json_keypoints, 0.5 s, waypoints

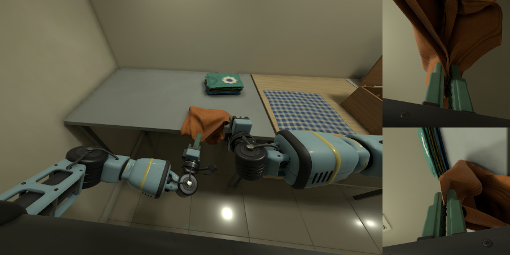R 565 -113 903, 95 3 -30, -30 0 -95, 4. L 552 8 797, 99 -15 4, 4 -1 -100, 7. Base. Head 6 49. Camera 209 8 1253, 66 7 -75, 10 -99 0
{"right": {"points": [450.4, -116.6, 939.6, 568.3, -113.3, 914.4, 561.0, -113.3, 891.5]}, "left": {"points": [433.5, 26.7, 792.1, 552.5, 8.2, 783.8, 551.4, 8.5, 810.9]}, "base": [0.0, 0.0, 0.000], "head": [0.100, 0.851]}

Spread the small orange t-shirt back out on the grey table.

{"right": {"points": [444.0, -113.3, 891.4, 563.6, -106.4, 878.2, 558.9, -106.4, 855.8]}, "left": {"points": [430.3, 29.8, 808.0, 549.0, 12.9, 794.5, 549.3, 13.2, 819.2]}, "base": [0.2, 0.0, 0.000]}
